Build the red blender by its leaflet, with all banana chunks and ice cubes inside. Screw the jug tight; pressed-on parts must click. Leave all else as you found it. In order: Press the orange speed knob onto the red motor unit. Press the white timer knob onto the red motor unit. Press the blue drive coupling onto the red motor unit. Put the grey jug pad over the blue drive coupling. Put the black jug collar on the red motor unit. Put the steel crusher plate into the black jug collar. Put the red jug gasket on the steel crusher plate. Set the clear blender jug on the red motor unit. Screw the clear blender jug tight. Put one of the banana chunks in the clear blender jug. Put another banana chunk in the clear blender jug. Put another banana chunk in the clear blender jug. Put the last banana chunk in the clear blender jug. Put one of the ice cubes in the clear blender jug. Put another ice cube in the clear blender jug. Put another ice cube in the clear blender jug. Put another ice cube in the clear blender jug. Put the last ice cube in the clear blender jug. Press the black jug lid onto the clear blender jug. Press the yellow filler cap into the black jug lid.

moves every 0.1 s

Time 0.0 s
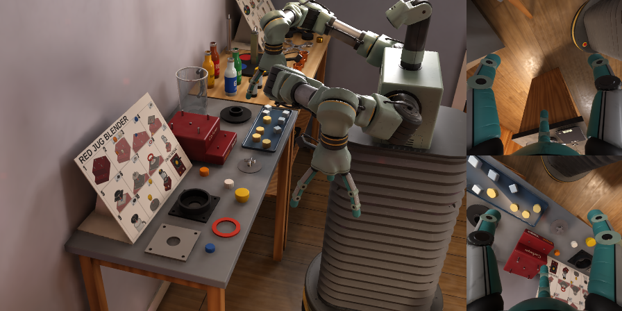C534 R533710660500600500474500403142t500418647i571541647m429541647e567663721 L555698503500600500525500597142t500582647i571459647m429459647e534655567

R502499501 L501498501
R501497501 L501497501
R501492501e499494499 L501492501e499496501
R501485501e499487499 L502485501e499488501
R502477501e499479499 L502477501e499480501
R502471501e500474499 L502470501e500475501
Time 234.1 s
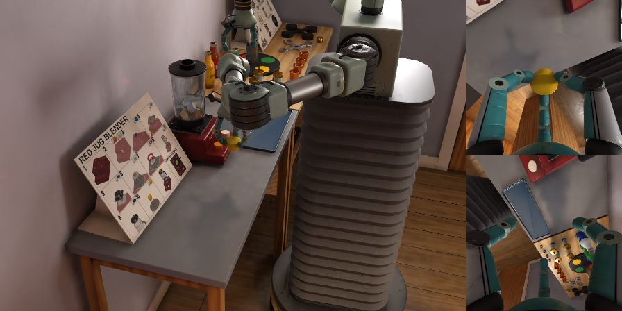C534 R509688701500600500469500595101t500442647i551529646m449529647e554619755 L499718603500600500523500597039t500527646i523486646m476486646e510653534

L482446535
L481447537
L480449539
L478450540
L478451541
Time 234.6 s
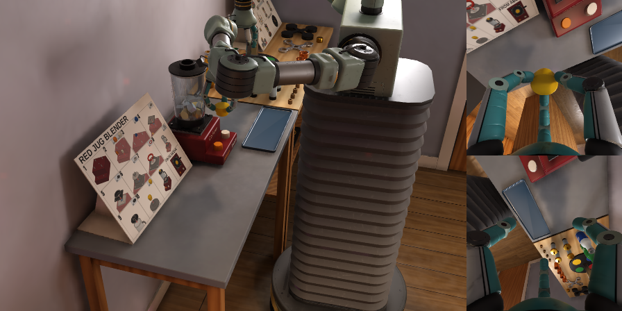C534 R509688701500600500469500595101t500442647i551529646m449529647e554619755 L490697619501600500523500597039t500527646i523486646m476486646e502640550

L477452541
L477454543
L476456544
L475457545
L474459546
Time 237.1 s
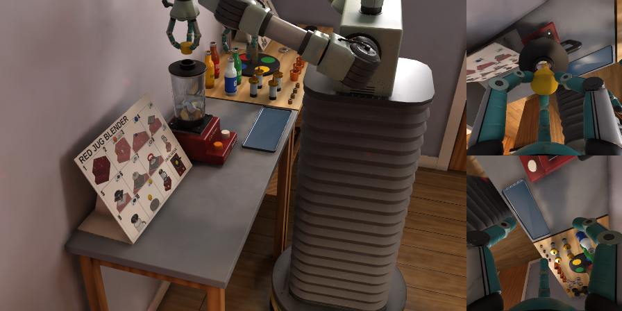C534 R509688702500600500469500595101t500442647i551529646m449529647e554619755 L462669667500600500523500597039t500527646i523486646m476486646e502620609

hold
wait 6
L502508497
L501516497
L501523497
L501522498
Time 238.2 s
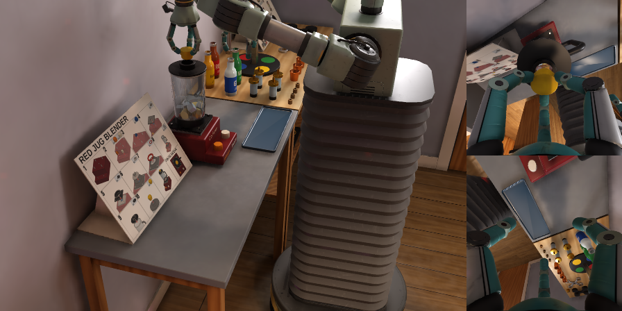C534 R509688702500600500469500595101t500442647i551529646m449529647e554619755 L462674667500600500524500597039t500527646i523486646m476486646e501623608

L501517498
L502512498i470518482
L502506498501500501500
hold
hold
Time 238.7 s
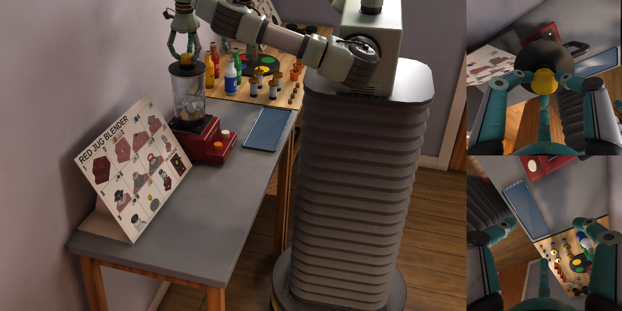C534 R509688702500600500469500595101t500442647i551529646m449529647e554619755 L462679667499600501523500597039t500527646i523486646m476486646e500626606

hold
L501502498
L501506498
L501509498
L502509498
L502509498
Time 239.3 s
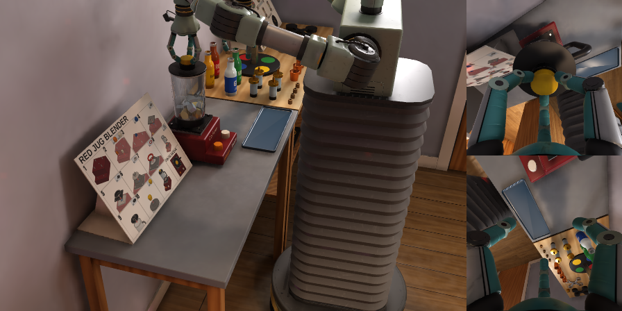C534 R509688702500600500469500595101t500442647i551529646m449529647e554619755 L462681667499600501523499597039t500527646i523486646m476486646e499627605

L502510498
L502510498
hold
L501509498i469517481m531518482
hold
hold
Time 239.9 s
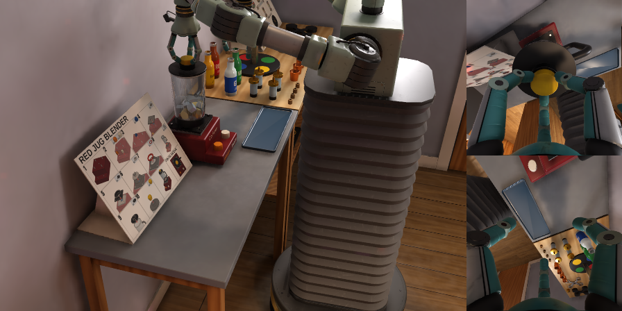C534 R509688702500600500469500595101t500442647i551529646m449529647e554619755 L462681667499600501523499597039t500527645i524487645m476486645e499628605

L502505498t500481492i476514487m524514488
L502501498t500493498i491505497m509505497
L502500498t500501500i501500500m499500500
Lt500502500i501499500m498499500
Lt500503500i502499500m498499500
L502500498t500504500i503498500m497498500
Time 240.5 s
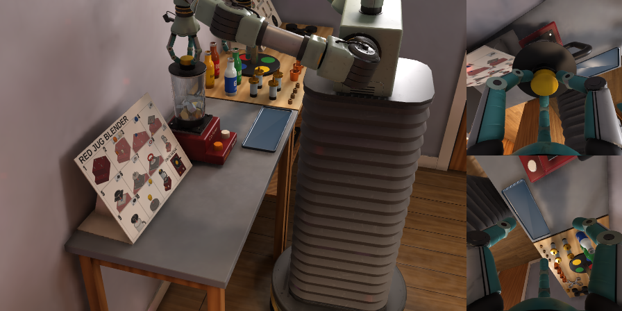C534 R509688702500600500469500595101t500442647i551529646m449529647e554619755 L462682667499600501523499597044t500531646i526486646m474485646e499628605

Lt500505500i505497500m496497500
Lm496498501
L502496498t500504501i505497501m495497501
L501485498t500511501i510493501m489494501
L502473495t500519500i517490500m483490500
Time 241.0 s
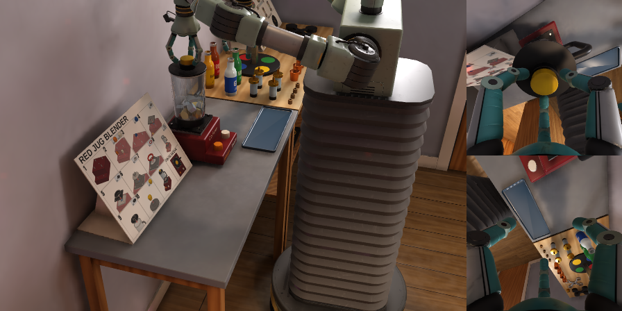C534 R509688702500600500469500595101t500442647i551529646m449529647e554619755 L462681666499600501523500597061t500539647i533481647m467481647e499627605

L508467482t500519500i517490500m483490500
L516470466t500513500
L522481450
R501498497 L524490442500500499500e497497438
L525499440
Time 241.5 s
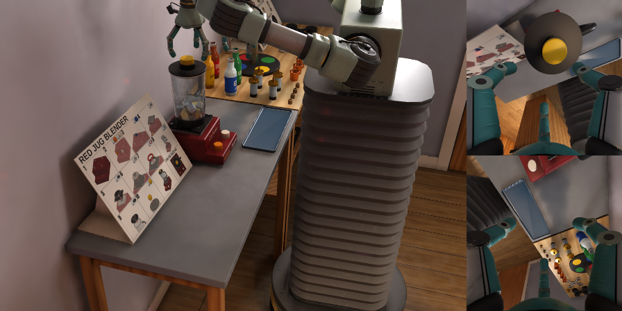C534 R509688702500600499469500595101t500442647i551529646m449529647e554619755 L467670653499600501524500597099t500558647i550471647m450471647e499620589

L525503440
L525505441
L525506442
L525507446
L523507450499500499500
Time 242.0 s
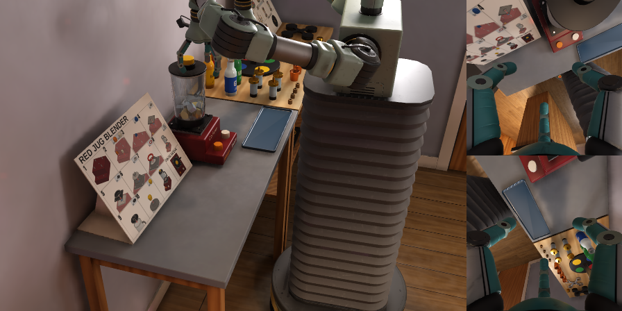C534 R509688702500600500469500595101t500442647i551529646m449529647e554619755 L477673628499600501524499597100t500558647i550471647m450471647e502623562

L519506458
L514505467
L509503481
hold
hold
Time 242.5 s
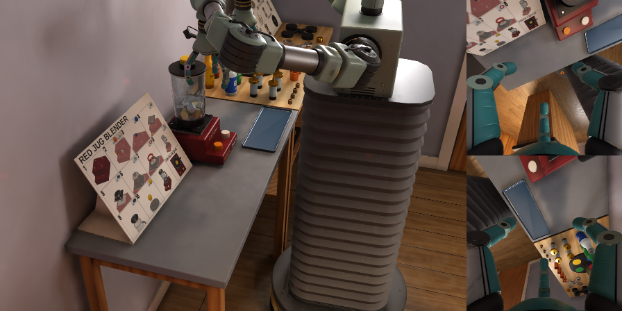C534 R509688701500600500469500595101t500442647i551529646m449529647e554619755 L483675616500600500524500597100t500558647i550471647m450471647e506625550

hold
L502499500
hold
hold
hold
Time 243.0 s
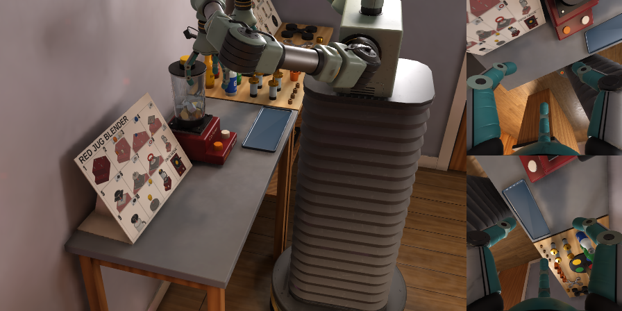C534 R509688701500600500469500595101t500442647i551529646m449529647e554619755 L483675616500600500524500597100t500558647i550471647m450471647e506625550

hold
hold
hold
hold
hold
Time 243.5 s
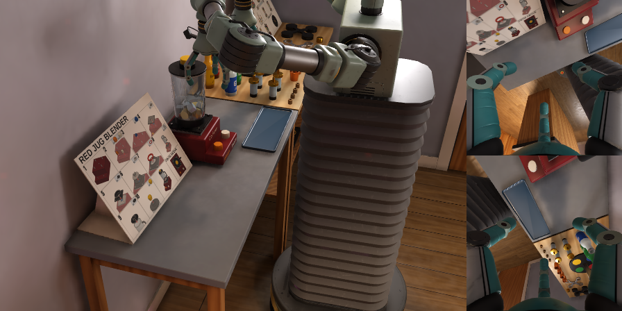C534 R509688701500600500469500595101t500442647i551529646m449529647e554619755 L483675616500600500524500597100t500558647i550471647m450471647e506625550

hold
hold
hold
hold
hold
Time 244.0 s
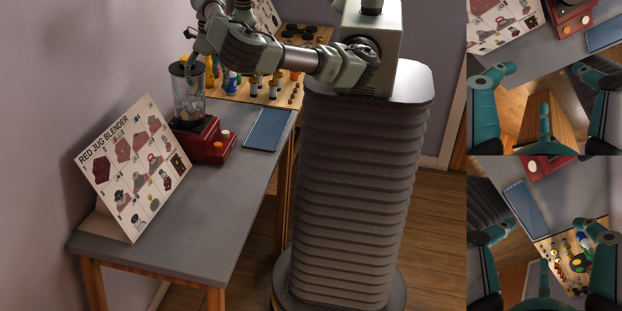C534 R509688701500600500469500595101t500442647i551529646m449529647e554619755 L483675616500600500524500597100t500558647i550471647m450471647e506625550

done
